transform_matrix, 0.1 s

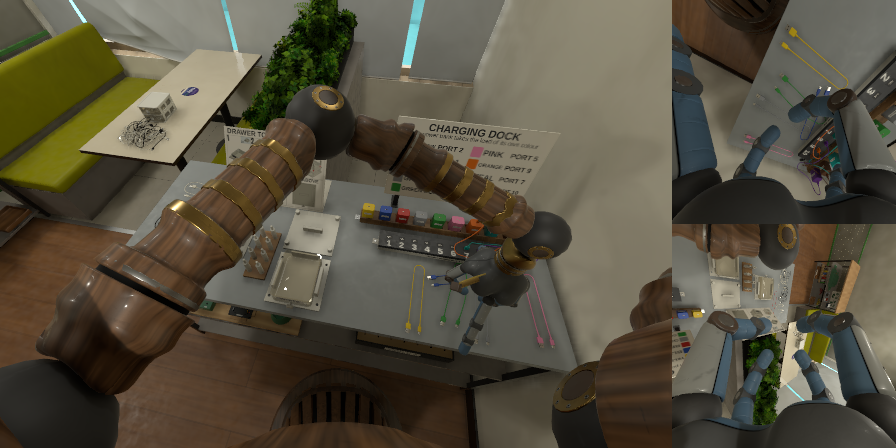R 621 -124 810, 0 71 -71, 71 50 50, 56, tips 0 -38 179, 38 0 179, 0 38 178, -38 0 179. L 360 -351 223, 0 0 -100, 44 90 0, 24, tips 0 22 163, 144 0 159, 0 -22 163, -144 0 159. Base. Head 0 54. Camera 111 -2 886, 58 0 -81, 0 -100 0
right matrix: -0.705 0.709 0.001 0.621 0.503 0.499 0.706 -0.124 0.500 0.499 -0.708 0.810; gripper: 0.056; thumb: 0.000 -0.038 0.179; index: 0.038 0.000 0.179; middle: 0.000 0.038 0.178; ring: -0.038 0.000 0.179
left matrix: -0.900 0.436 -0.001 0.360 0.436 0.900 0.000 -0.351 0.001 0.000 -1.000 0.223; gripper: 0.024; thumb: 0.000 0.022 0.163; index: 0.144 0.000 0.159; middle: 0.000 -0.022 0.163; ring: -0.144 0.000 0.159
base: 0.000 0.000 0.000
head: -0.001 0.942

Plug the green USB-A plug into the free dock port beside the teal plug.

right matrix: -0.705 0.709 0.002 0.621 0.502 0.497 0.708 -0.129 0.501 0.500 -0.706 0.810; thumb: 0.000 -0.038 0.180; index: 0.038 0.000 0.178; ring: -0.037 0.000 0.179
left matrix: -0.900 0.436 0.000 0.360 0.436 0.900 0.001 -0.352 0.001 0.001 -1.000 0.186; thumb: 0.000 0.021 0.163; index: 0.146 0.000 0.158; middle: 0.000 -0.021 0.163; ring: -0.147 0.000 0.157
head: -0.001 0.943
